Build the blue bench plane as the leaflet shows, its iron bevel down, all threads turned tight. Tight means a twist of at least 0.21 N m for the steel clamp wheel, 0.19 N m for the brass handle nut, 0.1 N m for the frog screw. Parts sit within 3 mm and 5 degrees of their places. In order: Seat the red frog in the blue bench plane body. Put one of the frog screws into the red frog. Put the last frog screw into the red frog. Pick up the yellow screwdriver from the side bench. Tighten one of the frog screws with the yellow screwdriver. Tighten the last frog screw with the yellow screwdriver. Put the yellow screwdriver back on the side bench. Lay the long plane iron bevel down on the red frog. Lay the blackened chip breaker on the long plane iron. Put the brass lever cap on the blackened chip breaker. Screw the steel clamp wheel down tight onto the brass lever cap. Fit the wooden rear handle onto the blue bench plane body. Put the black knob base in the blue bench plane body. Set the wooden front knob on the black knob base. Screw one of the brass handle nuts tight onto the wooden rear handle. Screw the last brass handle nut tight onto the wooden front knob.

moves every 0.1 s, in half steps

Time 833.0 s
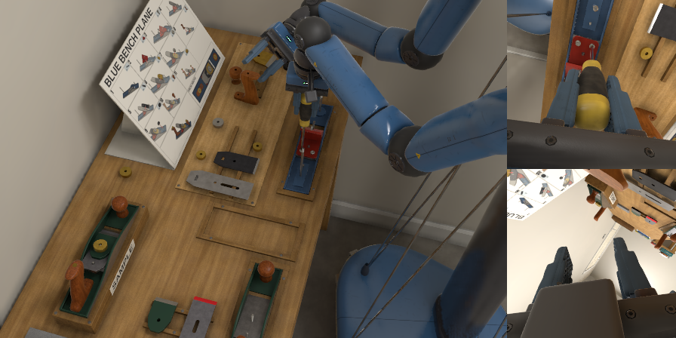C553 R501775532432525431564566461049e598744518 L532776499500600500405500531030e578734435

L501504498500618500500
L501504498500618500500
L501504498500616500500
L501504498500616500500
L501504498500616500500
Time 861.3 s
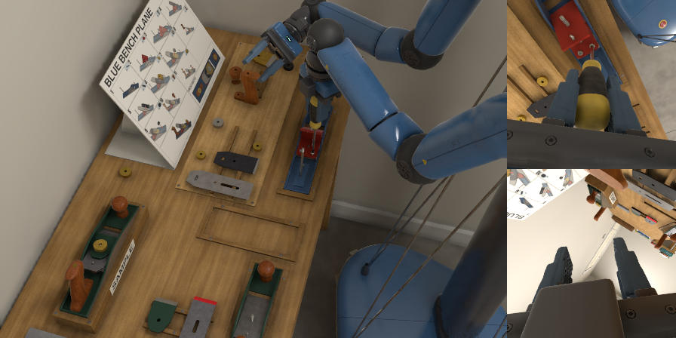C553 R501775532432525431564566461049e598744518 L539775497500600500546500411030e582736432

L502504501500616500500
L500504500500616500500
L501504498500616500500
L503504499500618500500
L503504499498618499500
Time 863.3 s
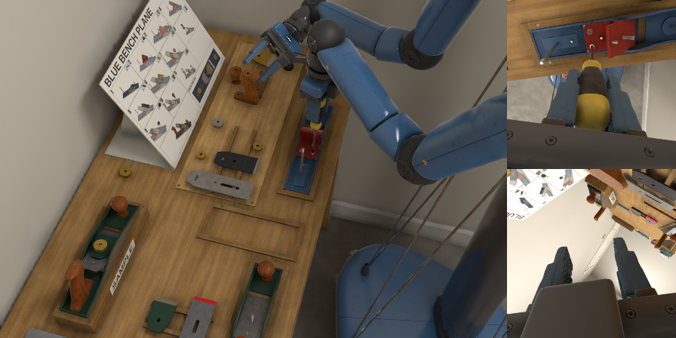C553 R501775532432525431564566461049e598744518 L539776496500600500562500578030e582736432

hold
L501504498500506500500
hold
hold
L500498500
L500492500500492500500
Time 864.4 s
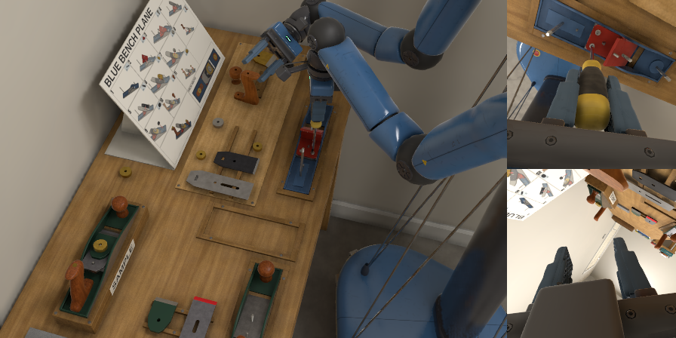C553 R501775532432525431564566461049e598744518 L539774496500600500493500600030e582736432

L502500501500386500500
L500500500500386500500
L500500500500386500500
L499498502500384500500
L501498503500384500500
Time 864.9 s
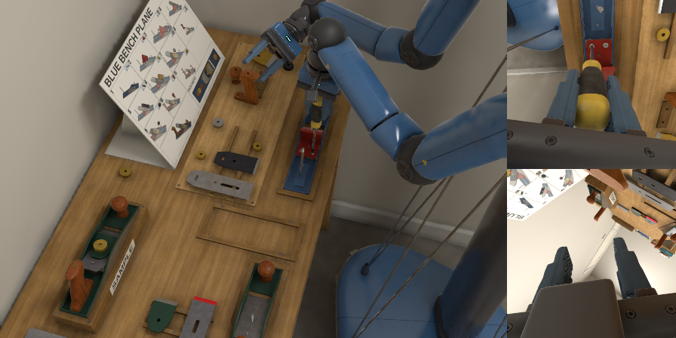C553 R501775532432525431564566461049e598744518 L539774496500600500408500540030e582736432

L502498501500386500500
L500500500500386500500
L500500500500386500500
L498498499500386500500
L498498499500384500500
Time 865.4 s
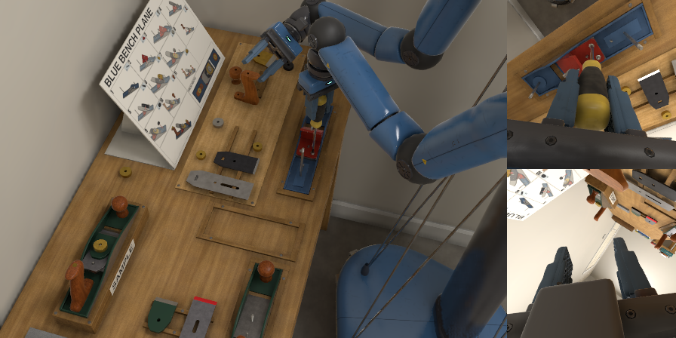C553 R501775532432525431564566461049e598744518 L539774497500600500422500437030e582736432

L500500500500384500500
L500500500500386500500
L500498500500386500500
L498498499500384500500
L498500499502384501500
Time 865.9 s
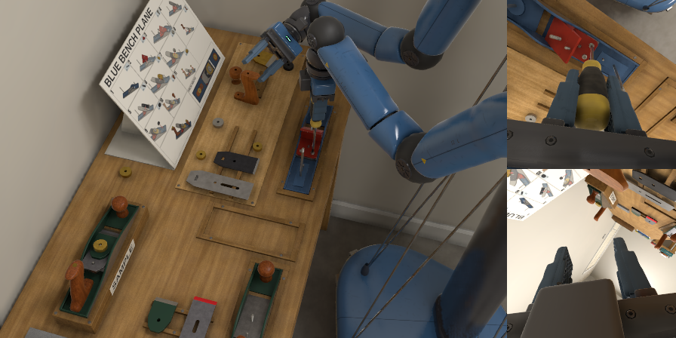C553 R501775532432525431564566461049e598744518 L539774497500600499520499402030e582736433

L501500498502386501500
L501500498500394500500
L501502498500434500500
L500506500500476500500
L500508500
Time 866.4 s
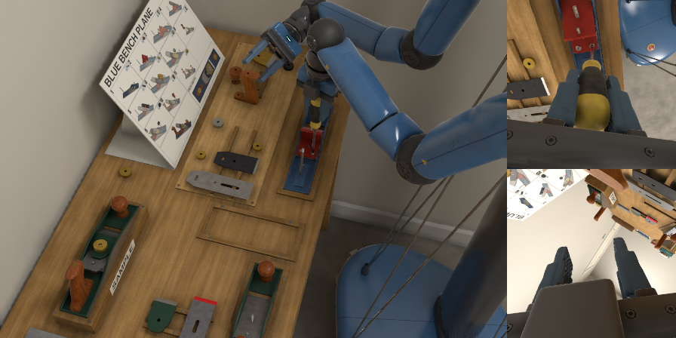C553 R501775532432525431564566461049e598744518 L539775496500600500581500441030e582736432

L500506500500508500500
L500506500500550500500
L500504500500592500500
L502504501500612500500
L502504501500616500500
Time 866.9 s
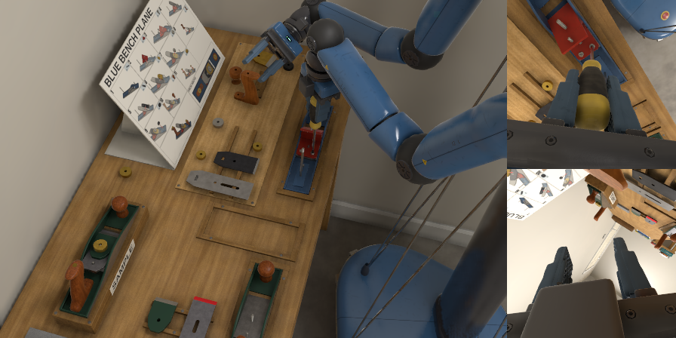C553 R501775532432525431564566461049e598744518 L539776497500600500536500407030e582736432

L502504501500616500500
L501504498500616500500
L503504499500616500500
L503504499500618500500
L501504498498618499500
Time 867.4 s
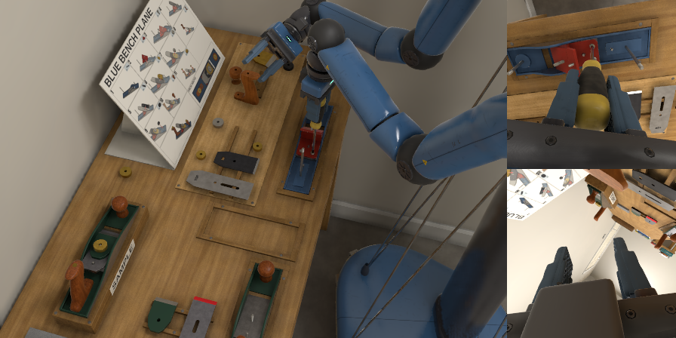C553 R501775532432525431564566461049e598744518 L539776497500600500434500425030e582736432

L501504498498616499500
L501504498500616500500
L501504498499616502500
L501504498499616502500
L501504498500618500500
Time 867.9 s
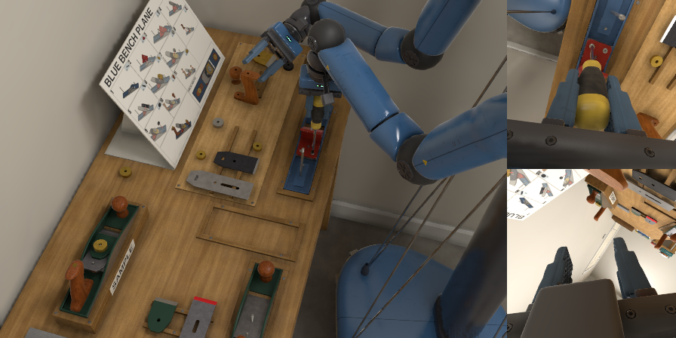C553 R501775532432525431564566461049e598744518 L539776497500600500403500524030e582736432

L501504498500618500500
L501504498500616500500
L501504498499616502500
L499504497500616500500
L499504497500616500500
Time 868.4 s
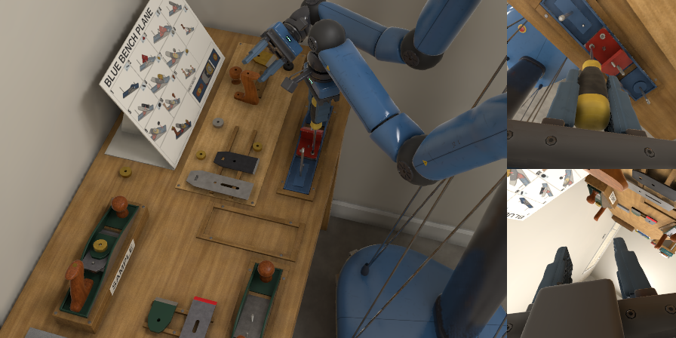C553 R501775532432525431564566461049e598744518 L539776496500600500476500597030e582736432

L498504499500618500500
L500504500499618502500
L500504500500608500500
L498504499500568500500
L501504498500526500500
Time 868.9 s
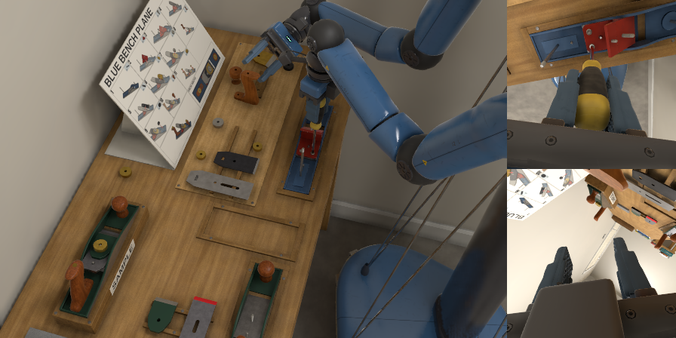C553 R501775532432525431564566461049e598744518 L539776496500600500564500577030e582736432

L501504498
hold
hold
L500498500
L500492500500492500500
L500490500500452500500
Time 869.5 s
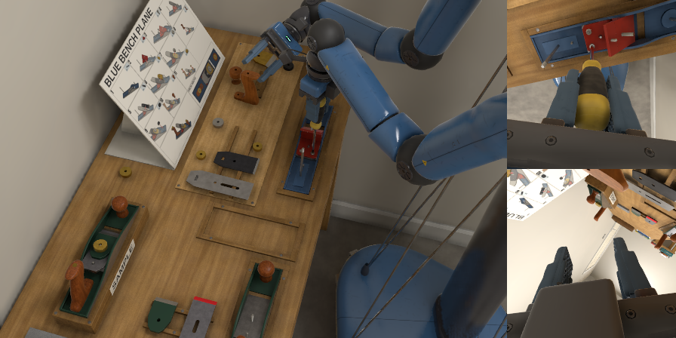C553 R501775532432525431564566461049e598744518 L539775496500600500560500580030e582736432

L500494500500410500500
L503498499500390500500
L503498499500386500500
L502498501500386500500
L501500503500386500500
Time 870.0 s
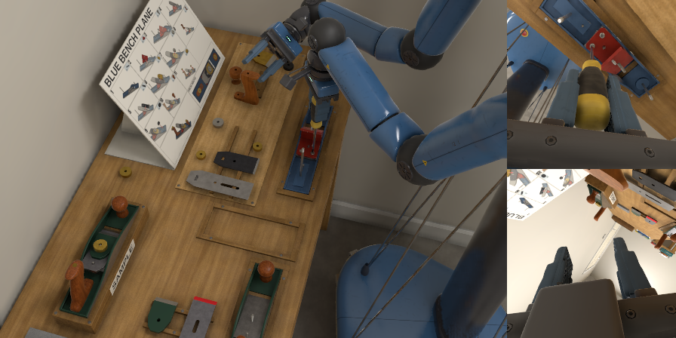C553 R501775532432525431564566461049e598744518 L539774496500600500472500596030e582736432

L499500502500386500500
L500498500500384500500
L500498500500384500500
L502500501500386500500
L502500501500386500500
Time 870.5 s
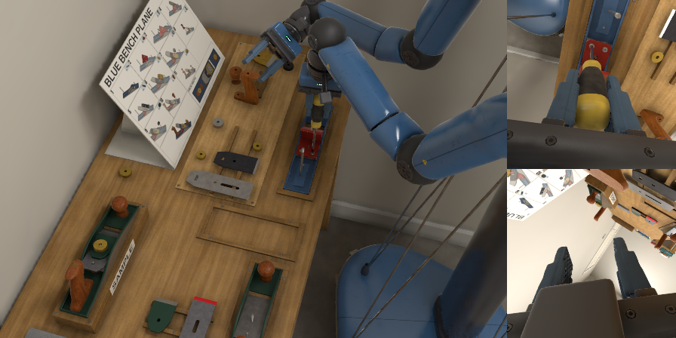C553 R501775532432525431564566461049e598744518 L539775497500600500402500519030e582736432

L500498500500384500500
L499498502500384500500
L497500501500386500500
L498500499500386500500
L500498500500386500500
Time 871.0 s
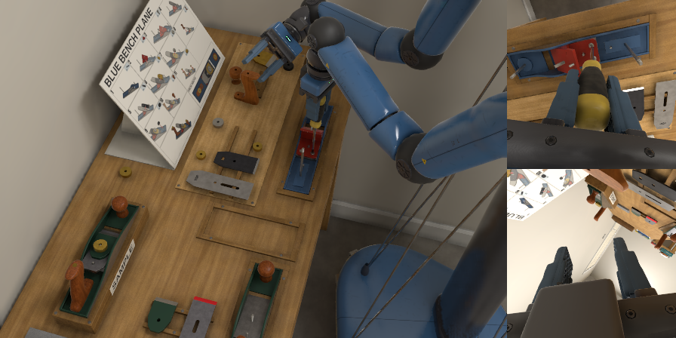C553 R501775532432525431564566461049e598744518 L539775497500600500447500415030e582736432

L500498500500386500500
L501500498500384500500
L501500498500384500500
L498500499502386501500
L498498499502386501500
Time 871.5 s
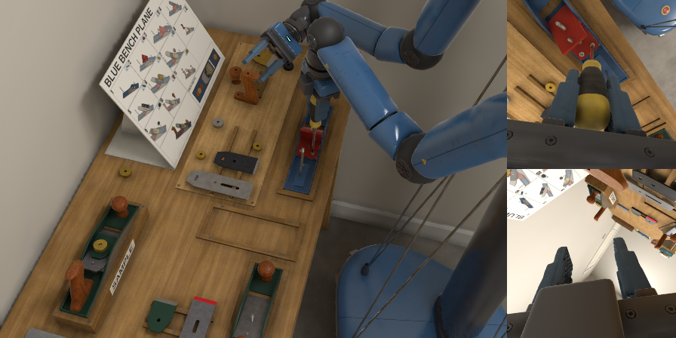C553 R501775532432525431564566461049e598744518 L539775497500600500550500413030e582736432

L501500498500392500500
L501504498500434500500
L500506500500476500500
L500506500
L500504500500508500500
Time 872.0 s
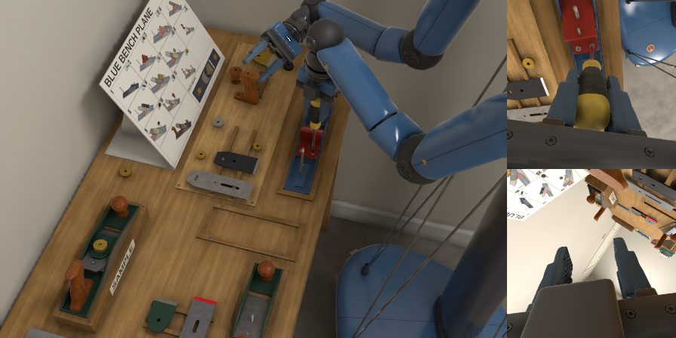C553 R501775532432525431564566461049e598744518 L539776497500600500580500440030e582736432

L500506500500550500500
L500504500500592500500
L502504501500612500500
L502504501500616500500
L502504501500616500500
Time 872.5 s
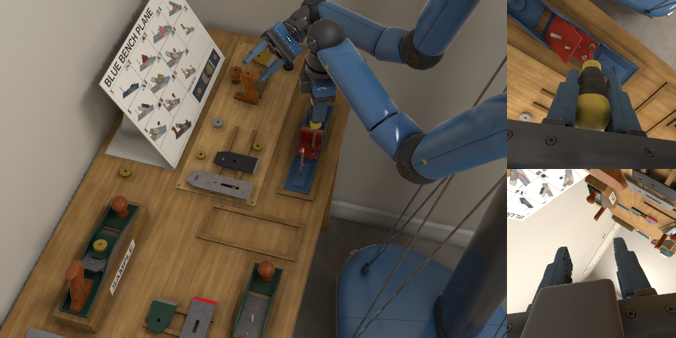C553 R501775532432525431564566461049e598744518 L539776497500600500504500400030e582736432

L501504498500616500500
L501504498500618500500
L503504499500616500500
L503504499497616501500
L501504498498618499500
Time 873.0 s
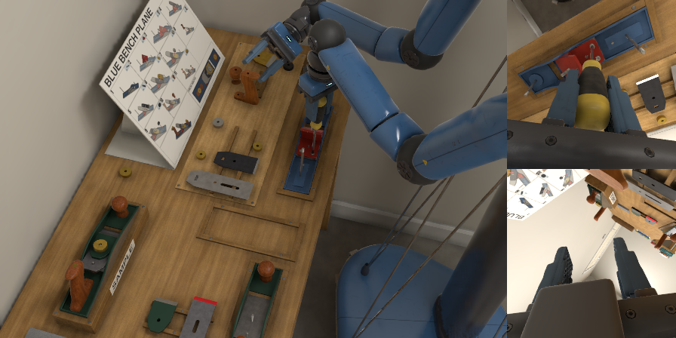C553 R501775532432525431564566461049e598744518 L539776497500600500413500450030e582736432

L501504498498618499500
L501504498500616500500
L501504498500616500500
L501504498500616500500
L501504498499616502500
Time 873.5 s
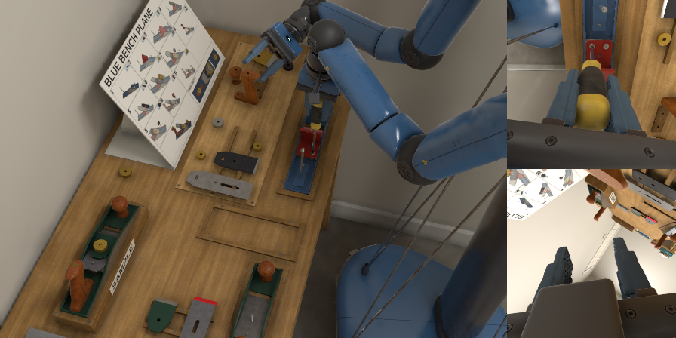C553 R501775532432525431564566461049e598744518 L539776497500600500416500554030e582736432

L501504498499618502500
L499504497500618500500
L499504497500616500500
L499504497500616500500
L498504499499616502500
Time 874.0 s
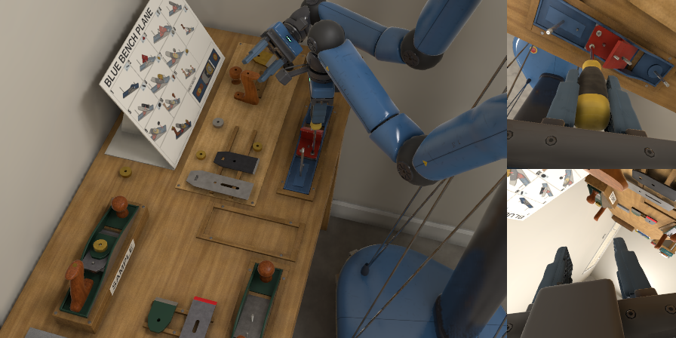C553 R501775532432525431564566461049e598744518 L539776496500600500509500600030e582736432

L498504499499618502500
L498504499500610500500
L498504499500568500500
hold
hold
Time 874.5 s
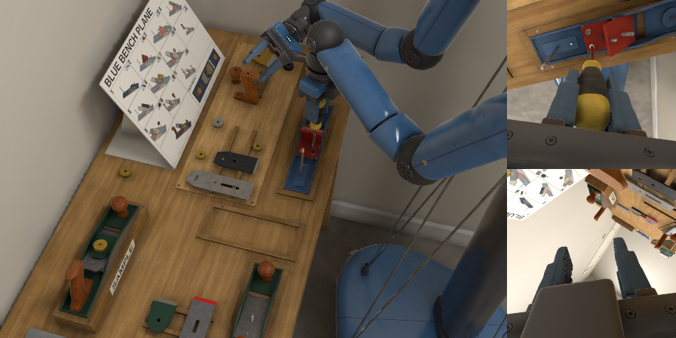C553 R501775532432525431564566461049e598744518 L539776496500600500565500576030e582736432

L501504498499502502500
hold
hold
L498498499
L497492501500494500500
